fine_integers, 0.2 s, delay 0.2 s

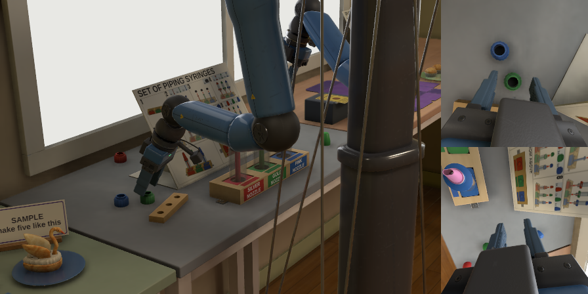R 467 -156 1078, 25 26 -93, 84 42 34, 34. L 369 321 907, 34 27 -90, 63 -78 0, 59. Base. Camera -1122 954 1554, 82 -47 -33, -50 -86 -3
46748,-15649,107758,15557,25810,5413,3386,36854,32127,90680,-27602,-9753,-6383,5855,0,0,0

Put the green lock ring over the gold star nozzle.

46749,-15645,107756,15557,25810,5412,3386,36655,32024,88814,-27603,-9745,-6382,5855,-7,-10,1
